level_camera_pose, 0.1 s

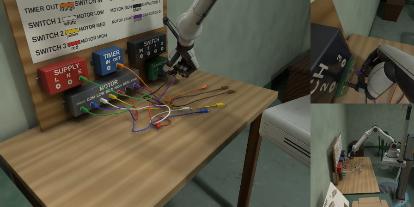R 43 452 1093, -56 82 12, 64 33 69, 0, tips 26 51 154, 27 79 156, 9 64 89, -15 61 80, -32 59 72. Base. Camera 497, -2 48 88, 100 4 0
R511613523444582512564533569000t500500500i500500500m500500500r500500500l500500500 B500500500

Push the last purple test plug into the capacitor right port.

R511613523444582513564533569000t501508497i501492496l501500500
